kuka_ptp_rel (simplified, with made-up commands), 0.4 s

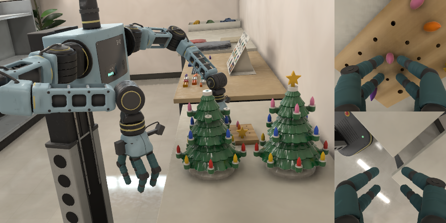R joints 80 94 -90 128 -96 81 -116, 344 -364 963, 0 0 -100, 87 -50 0, 38, tips 18 -27 131, 19 27 131, -19 27 131, -19 -27 131. L joints 74 71 -110 102 -104 57 12, 399 361 802, 0 0 -100, 91 -40 0, 21, tips 19 19 131, 19 -19 131, -19 -19 131, -19 19 131. Torso joints 745. Base. Camera 690 -1040 1406, -33 88 -33, 94 32 -9

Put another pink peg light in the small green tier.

R: GRIP(37.8)
L: PTP_REL {A1 -0.06, A2 0.14, A3 0.04, A4 -0.01, A5 0.05, A6 0.02, A7 -0.19}
L: GRIP(0.0)
L: SET_thumb({thumb_x 0.0, thumb_y -5.8, thumb_z -0.9})
L: SET_index({index_x 0.0, index_y 6.0, index_z -0.9})
L: SET_middle({middle_x 0.0, middle_y 6.2, middle_z -1.0})
L: SET_ring({ring_x 0.0, ring_y -5.6, ring_z -1.0})
